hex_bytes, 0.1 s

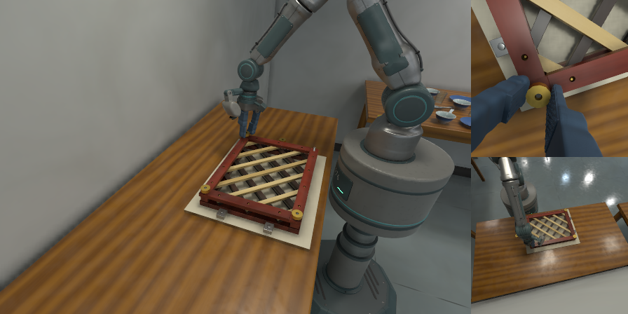R 40 499 910, -7 100 -6, -83 -9 -56, 26. Base. Camera 576, 1 56 83, 100 -2 0

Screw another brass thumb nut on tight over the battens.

7E17FE80080E7C1A6ED09800800800
